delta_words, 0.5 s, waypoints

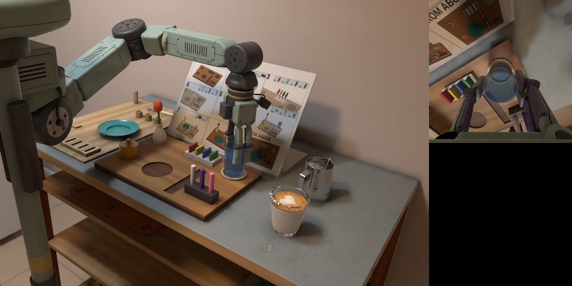R 80 459 920, 0 100 0, 41 0 -91, 56. Base. Camera 546, 2 43 90, 100 -6 0

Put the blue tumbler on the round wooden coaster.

R away 1 tipaway 0 open 15
